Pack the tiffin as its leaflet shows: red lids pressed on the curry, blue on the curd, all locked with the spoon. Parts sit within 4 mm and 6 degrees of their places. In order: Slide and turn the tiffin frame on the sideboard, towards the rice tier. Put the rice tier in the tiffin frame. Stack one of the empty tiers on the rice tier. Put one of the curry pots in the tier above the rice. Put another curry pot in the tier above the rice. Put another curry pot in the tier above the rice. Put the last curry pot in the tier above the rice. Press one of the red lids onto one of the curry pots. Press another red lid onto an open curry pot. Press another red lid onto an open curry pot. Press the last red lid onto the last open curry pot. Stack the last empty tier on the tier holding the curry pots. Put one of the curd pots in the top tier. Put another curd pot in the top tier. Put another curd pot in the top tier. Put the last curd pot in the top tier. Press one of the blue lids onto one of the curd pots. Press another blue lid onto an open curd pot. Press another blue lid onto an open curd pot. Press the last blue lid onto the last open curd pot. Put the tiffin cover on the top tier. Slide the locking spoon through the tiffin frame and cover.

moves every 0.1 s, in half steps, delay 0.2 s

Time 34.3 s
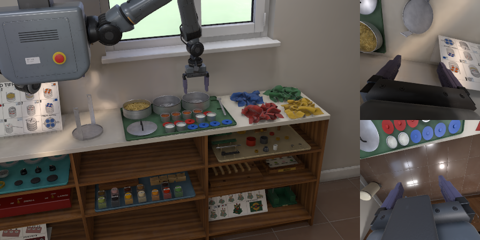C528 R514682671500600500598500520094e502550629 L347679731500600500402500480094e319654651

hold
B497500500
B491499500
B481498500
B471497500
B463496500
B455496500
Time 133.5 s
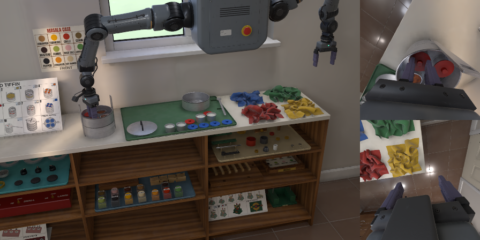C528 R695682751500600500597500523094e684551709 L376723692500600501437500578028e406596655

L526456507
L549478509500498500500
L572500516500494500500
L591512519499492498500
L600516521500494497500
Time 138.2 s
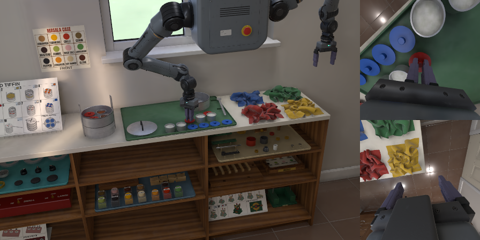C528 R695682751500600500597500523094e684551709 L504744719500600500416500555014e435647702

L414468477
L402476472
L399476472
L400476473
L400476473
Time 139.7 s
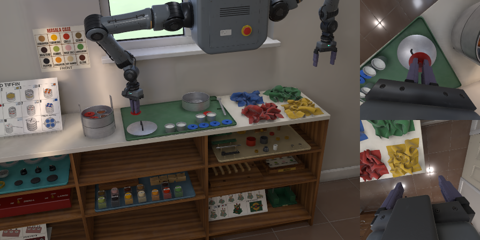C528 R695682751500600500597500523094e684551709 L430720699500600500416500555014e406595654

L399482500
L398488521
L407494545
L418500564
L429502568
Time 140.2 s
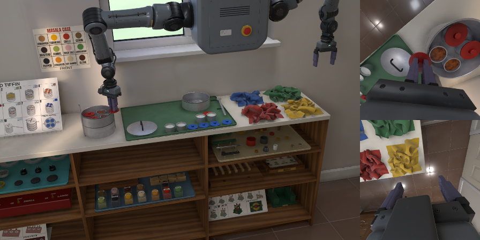C528 R695682751500600500597500523094e684551709 L401715697500600500416500555014e407588649

L441504561
L457502543
L475502526
L488500510
L497500503
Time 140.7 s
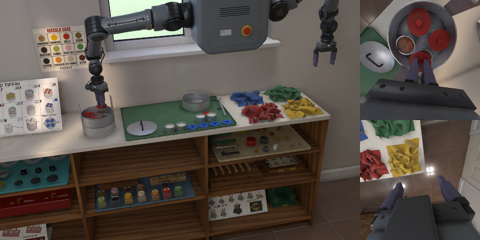C528 R695682751500600500597500523094e684551709 L383715713501600500416500555014e405599660

hold
hold
L500508500
L500516500
L500526500
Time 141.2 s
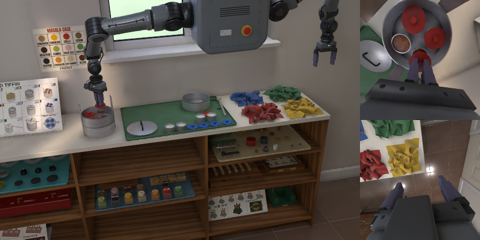C528 R695682751500600500597500523094e684551709 L382715715500600500416500555014e405599661

L500532500
L500528500e500510516
L500520500
L500514503
L502512499
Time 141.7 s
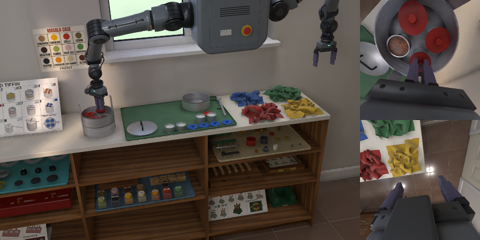C528 R695682751500600500597500523094e684551709 L381722715500600500416500555014e405603665

L502512499
L503514497
L503518497
L505522496
L505522496
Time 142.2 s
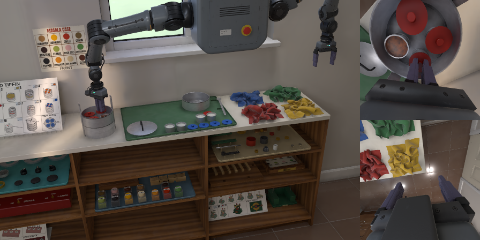C528 R694682751500600500597500523094e684550709 L382724715500600501416500555014e406604666

hold
L503510497
L502498499
L502490499
L498484501
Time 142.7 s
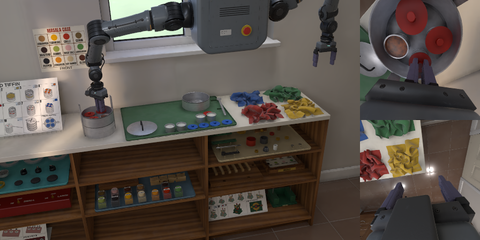C528 R694682751500600500597500523094e684551709 L382725715500600501416500555014e406604666

L497486500
hold
hold
hold
L500508503
L500516503500500500514
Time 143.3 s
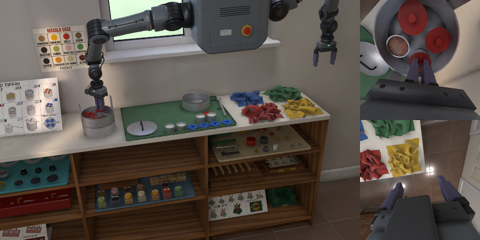C528 R695682751500600500597500523094e684550709 L382722715500600500416500555014e405603665

L501512502
L500504500
hold
L500502500
hold
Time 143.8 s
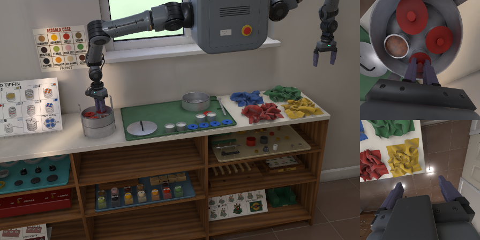C528 R695682751500600500597500523094e684550709 L382725715500600500416500555027e406604666

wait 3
L500488500
L502474499
L502452496
L508440491
L525452477
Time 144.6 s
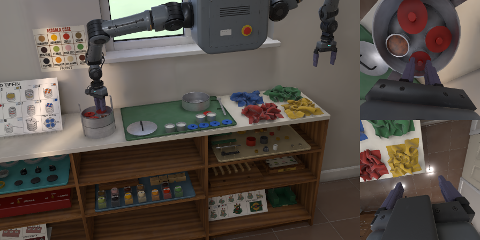C528 R695682751500600500597500523094e684551709 L382722715500600500416500555028e405603665

L545474460
L564490442
L577498437500500500504
L591506454
L602510479
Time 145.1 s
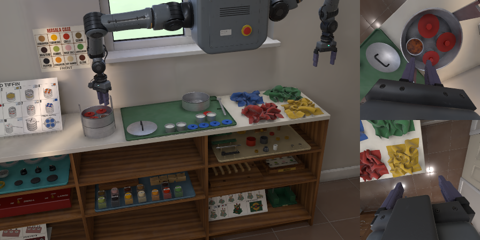C528 R695682751500600500597500523094e684551709 L391711706500600500416500555028e406592653

L604514507
L603516524499500498500
L602516536
L600518537
L600518537
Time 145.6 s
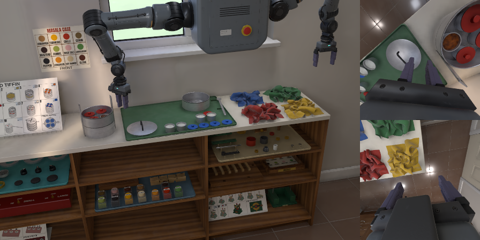C528 R695682751500600500597500523094e684551709 L418714703500600500416500555032e406591652

L601516538
L600516537e504558571
L600518537
L599516538
L602516536
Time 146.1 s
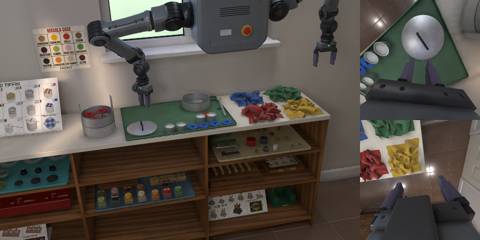C528 R695682751500600500597500523094e684551709 L447719712500600500416500555032e406606667

L602516536
L600518537
L600518537e552560592
L602516536
L600516537
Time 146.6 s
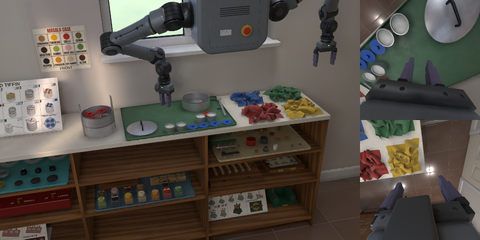C528 R695682751500600500597500523094e684551709 L475724723500600500416500555032e414625690

L602516536e576546583
L600516537e582528590
L600516537e587512594
L600516537e591506586
L599516535e595514565
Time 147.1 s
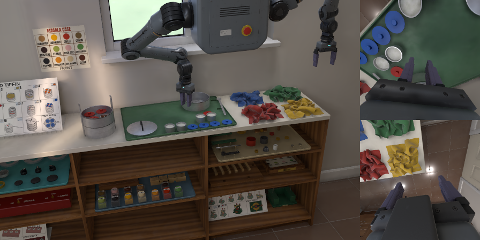C528 R695682751500600500597500523094e684551709 L503728733500600500416500555032e435638715

L589518533e587520543
L577522527e575520529
L551522518
L525520508
L507512502
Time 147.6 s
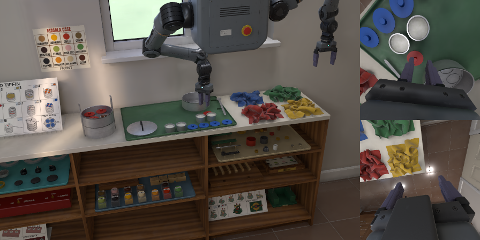C528 R695682751500600500597500523094e684551709 L528734742500600500416500555032e459642731

L500504500
hold
hold
L500510500
L500520500
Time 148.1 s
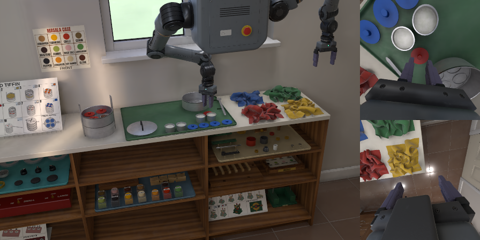C528 R695682751500600500597500523094e684551709 L532736743500600500416500555032e463643731

L502534499
L502544499
L500538500
L500524500500500500468
L500512500
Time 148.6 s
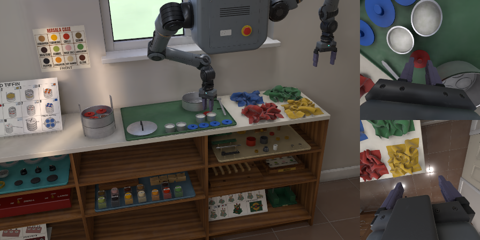C528 R695682751500600500597500523094e684551709 L532744743500600500416500555032e464646730

hold
L500502500
hold
hold
hold
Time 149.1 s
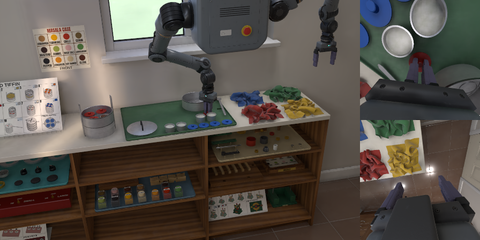C528 R695682751500600500597500523094e684551709 L532747743500600500416500555014e465647729

hold
L497490500
L496476498
L486460496
L474452490e465476505
L447460479
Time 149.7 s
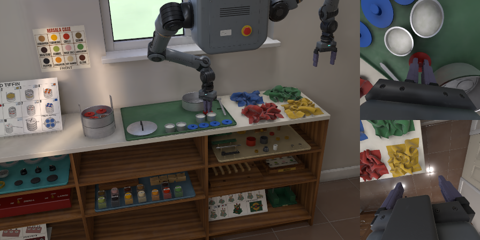C528 R695682751500600500597500523094e684551709 L531743743500600500416500555014e464647729

L422472468
L409480461
L407482462
L406482461e413464447
L405484459e415460443
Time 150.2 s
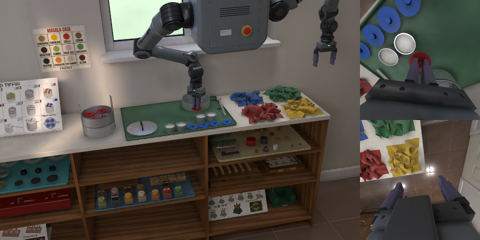C528 R694682751500600500597500523094e684551709 L512734735500600500416500555014e446640724

L405484459e418458435
L406482461
L404482462
L406484461
L406482461
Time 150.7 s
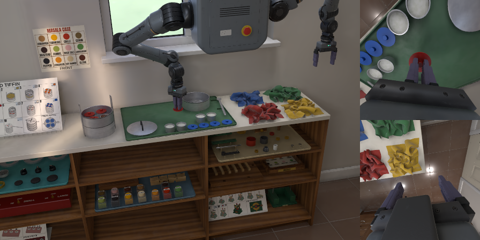C528 R695682751500600500597500523094e684551709 L486729725500600500416500555014e423629707

L406482461
L406482461
L404482462
L404482462
L404482462
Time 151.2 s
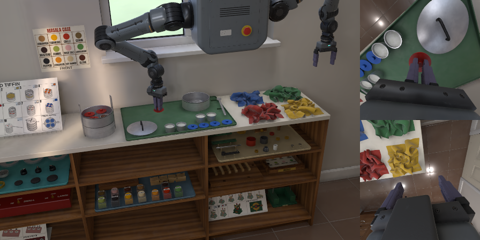C528 R695682751500600500597500523094e684551709 L459724714500600500416500555014e408614681

L406482461
L406482461
L405482459
L404482462
L403484463
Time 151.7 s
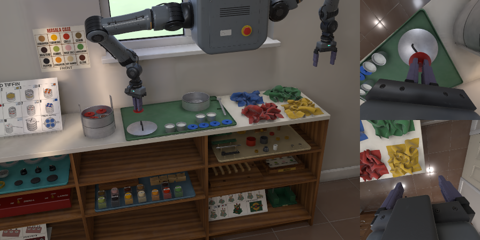C528 R695682751500600500597500523094e684551709 L433719703500600500416500555014e406598658

L404484465
L403486479e506484472
L399490497e501498489
L409496515
L426502527
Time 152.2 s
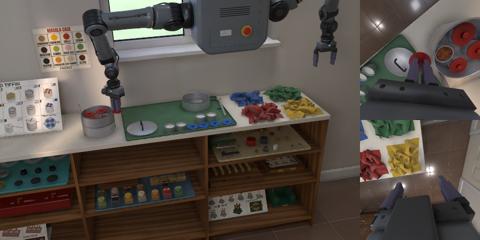C528 R695682751500600500597500523094e684551709 L406715695500600500416500555014e408589646

L451504525
L471502518
L486500509
hold
hold
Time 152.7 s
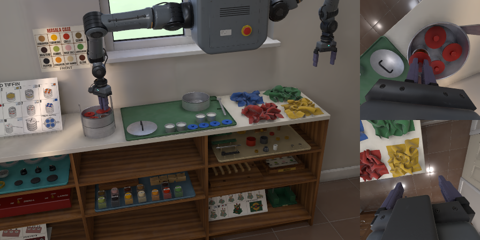C528 R695682751500600500597500523094e684551709 L390715701500600500416500555014e407592651

hold
L500506500498500501500
L500512500494500502500
L500524500494500502500
L501532502495500504500
L502528499
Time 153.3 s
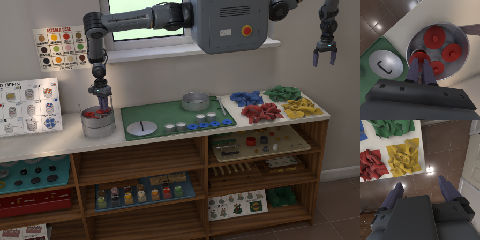C528 R695682751500600500597500523094e684551709 L390716700499600498416500555014e406593652

L502520499
L500516500
L500512500
L500512500
L502514499
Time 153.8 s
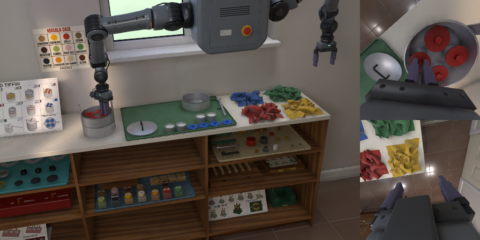C528 R695682751500600500597500523094e684551709 L390723701497600496416500555014e406597657

L504516499
L507520499
hold
hold
L503506500
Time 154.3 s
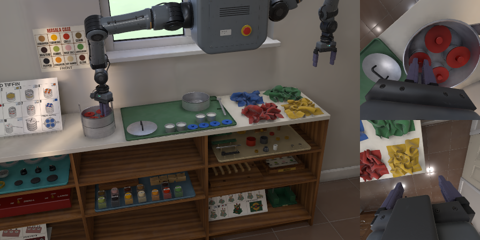C528 R694682751500600500597500523094e684551709 L390725700497600496416500554014e406598658

L500496500
L500486500
L498480501
hold
hold
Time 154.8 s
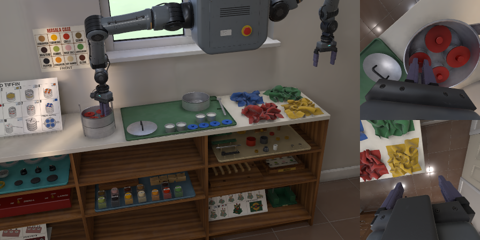C528 R695682751500600500597500523094e684551709 L391723700497600496416500555014e406597657

hold
L500498500
L500500500
L500508500
L500516500500500500514
L500512500
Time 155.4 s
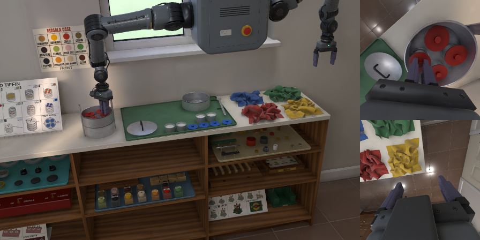C528 R695682751500600500597500523094e684551709 L390722701497600496416500555014e406596656

L500504500
hold
hold
hold
L500502500
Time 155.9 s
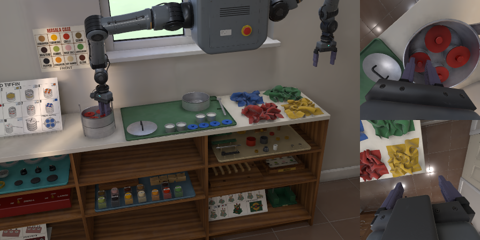C528 R695682751500600500597500523094e684551709 L390724701497600496416500555028e406597658

hold
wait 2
L500488500
L500472500
L503454497
L511444491
